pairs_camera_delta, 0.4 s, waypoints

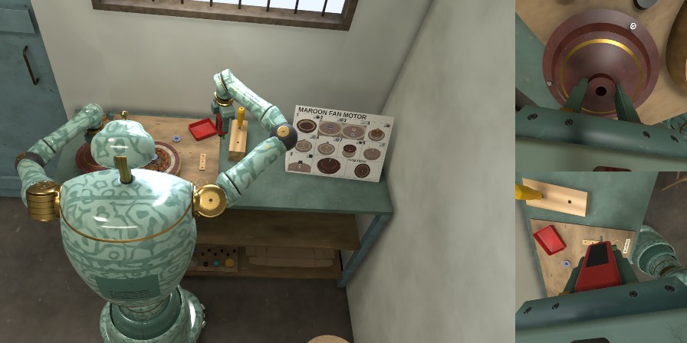R -133 -181 1714, -11 61 79, 36 77 -54, 42. L -653 -89 1870, -11 61 78, 71 60 -37, 44. Base. Camera 1547, 11 -61 -79

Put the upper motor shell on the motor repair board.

R: position x=+0 y=-1 z=-1 rotation rx=-0.1 ry=+0.2 rz=-0.1 grip=-10 | L: position x=+0 y=-1 z=+0 rotation rx=+0.1 ry=+0.1 rz=+0.0 grip=+13 | base forward=+0 left=+0 turn_left=+0.0
